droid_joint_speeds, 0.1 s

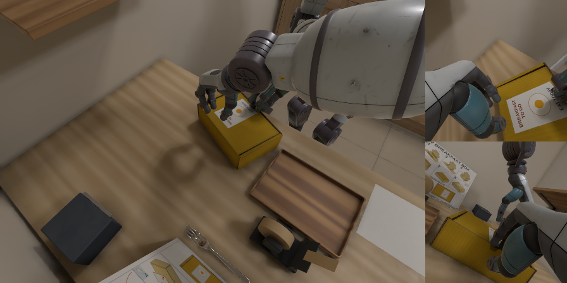R joints 13 14 -44 128 -48 -59 50, 522 29 855, 60 2 -80, 80 3 60, 24, tips 21 35 153, 30 78 154, 6 82 155. L joints 113 37 -113 101 98 -34 -22, 677 11 904, 5 4 -100, -20 98 3, 31, tips 22 -32 153, 30 -84 155, 6 -84 155. Torso joints 491. Base. Camera 901 369 1381, -28 -48 -84, -86 50 0

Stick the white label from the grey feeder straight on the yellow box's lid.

[0.02, -0.05, -0.01, 0.26, 0.09, -0.21, -0.24, 0.96, 0.000, 0.000, 0.000, 0.000, 0.000, 0.000, 0.000, 0.000, 0.000, 0.03, 0.01, -0.02, 0.06, -0.06, 0.02, 0.07, 0.74, 0.000, 0.000, 0.000, 0.000, 0.000, 0.000, 0.000, 0.000, 0.000, 0.001, 0.000, 0.000, 0.00]
